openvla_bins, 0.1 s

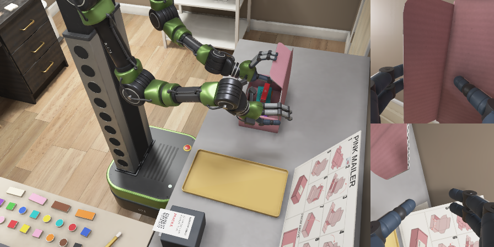R 318 -16 1172, 95 20 25, 31 -37 -88, 49, tips 0 -34 145, 12 33 147, -12 33 147. L 336 -209 1305, 83 -8 -56, 45 69 57, 68, tips 0 41 146, 12 -44 147, -12 -44 147. Base. Camera 1096, -9 -66 -75

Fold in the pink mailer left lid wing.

128 128 128 128 128 128 101 128 128 128 128 128 128 128 128 128 127 133 136 130 122 134 121 128 123 128 128 127 128 128 126 128 128 128 128
